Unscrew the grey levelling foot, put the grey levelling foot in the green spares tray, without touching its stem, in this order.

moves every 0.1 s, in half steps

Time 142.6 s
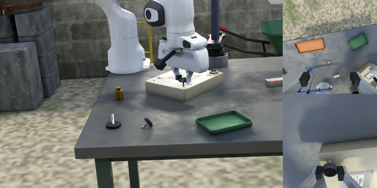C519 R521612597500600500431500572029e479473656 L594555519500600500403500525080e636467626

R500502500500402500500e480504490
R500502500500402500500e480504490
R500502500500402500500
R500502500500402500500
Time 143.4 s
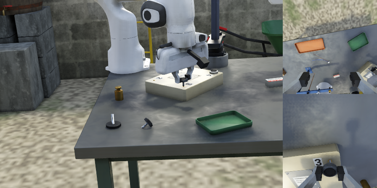C519 R521612597500600501427500432029e470475652 L594555519500600500403500525080e636467626

R498502500500402500500
R498502500500400498500e467510488
R498502500500400498500e465512486
R500502500500402500500e467512488
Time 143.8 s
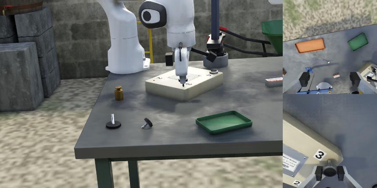C519 R521612597500600500497500400029e463477650 L594555519500600500403500525080e636467626

R500502500500404500500e469514488
R500502498500402500500e467514488
R500502498500402500500
R500502500500402500500
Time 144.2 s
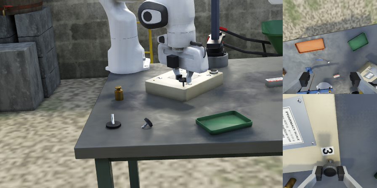C519 R521612597500600500568500426029e456480648 L594555519500600500403500525080e636467626

R498502500500402500500
R498500500502402500500
R500500500502410500492
R500498498500446500500
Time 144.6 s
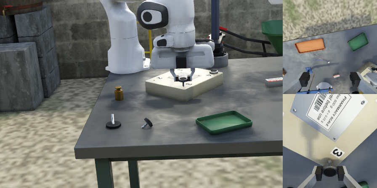C519 R521612597500600500600500493029e450484646 L594555519500600500403500525080e636467626

R500498500500482500500
R500498500
R500498500500502500504
hold
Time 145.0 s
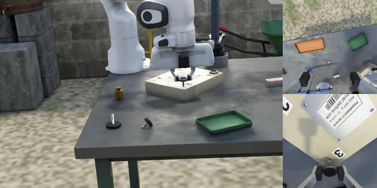C519 R521611597500600500600500501029e449484646 L594555519500600500403500525080e636467626

hold
hold
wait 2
R502480498
R504458489496500499500
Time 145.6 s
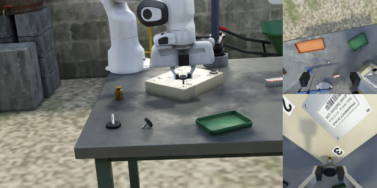C519 R521608596500600499600500500029e449483647 L594555520500600500403500525080e636467626

R514446465488502500500e505478526
R523450439480502500500
R529464417474502501500
R533478408471504499500
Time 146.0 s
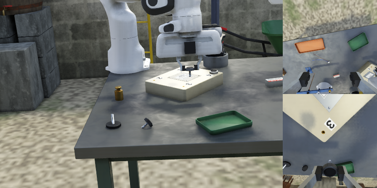C519 R526599581499599484600500498029e453480649 L594555519500600500403500525080e636467626

R537490403469504500500
R537500403469502500500
R537508405469502500500
R535514406467504500500e531544449
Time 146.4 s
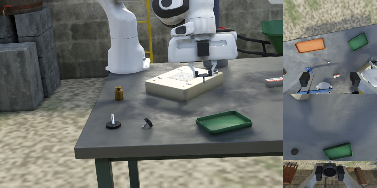C519 R534599560498593463600500496029e460486640 L594555520500600500403500525080e636467626

R535524408468504502500
R532536410470504502500
R530546421470502502500
R523556437472502501500
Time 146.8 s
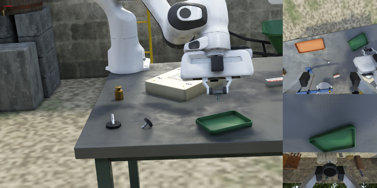C519 R541607541496583444600500493029e468498629 L594555519500600500403500525080e636467626

R515554461478502500500
R507544482484500501500
R503524493490500500500
R502510500
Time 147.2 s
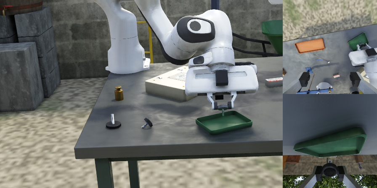C519 R543615537495576436600499492029e473506624 L594555519500600500403500525080e636467626

hold
hold
hold
R498512500
R500522500
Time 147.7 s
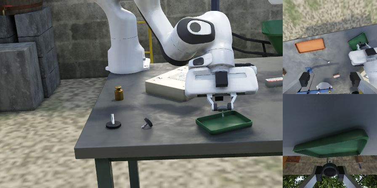C519 R542617537495577436600500491029e473507624 L594555519500600500403500525080e636467626

R500526500e498520490
R502522502e499518492
R500518500
R500512500
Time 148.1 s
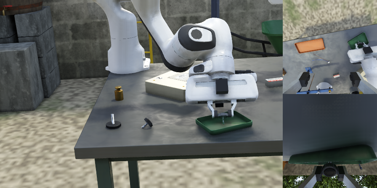C519 R542621537495577436600500492029e473511622 L594555519500600500403500525080e636467626

hold
R500502500
hold
hold
R500500502500500500519
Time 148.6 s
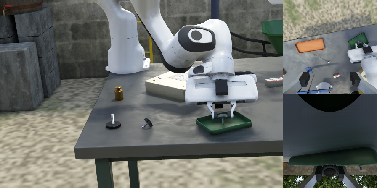C519 R542622537495577436600500492029e473511622 L594555519500600500403500525080e636467626

hold
hold
hold
R500496500
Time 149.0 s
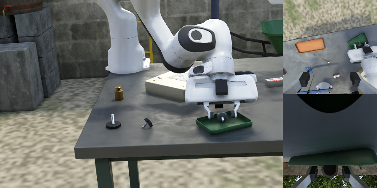C519 R542622538495577436600500492048e473511622 L594555519500600500403500525080e636467626

R500480500
R500462502
R501442508
R501430516
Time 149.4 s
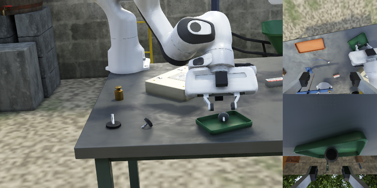C519 R543614539495576436600499492048e472505625 L594555519500600500403500525080e636467626

R501422518
R502430522e490450532
R502446520
R501464514
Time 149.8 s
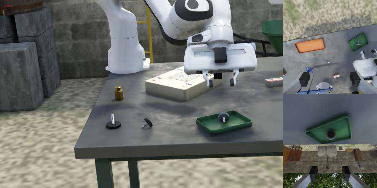C519 R543599543495576436600499492048e471494632 L594555519500600500403500525080e636467626

R501482506
R498494502
R498500500
hold
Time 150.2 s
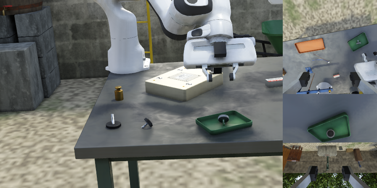C519 R543597544495577436600500492048e471492634 L594555520500600500403500525080e636467626

hold
hold
hold
hold
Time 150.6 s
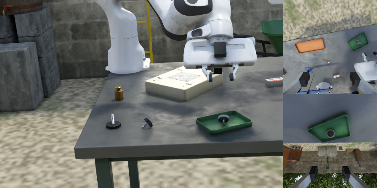C519 R543597544495577436600500492048e471492634 L594555520500600500403500525080e636467626

hold
hold
hold
hold
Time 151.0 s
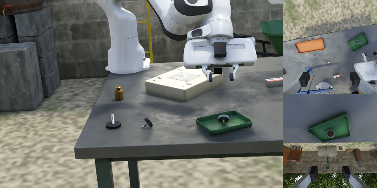C519 R543597544495577436600500492048e471492634 L594555520500600500403500525080e636467626

done
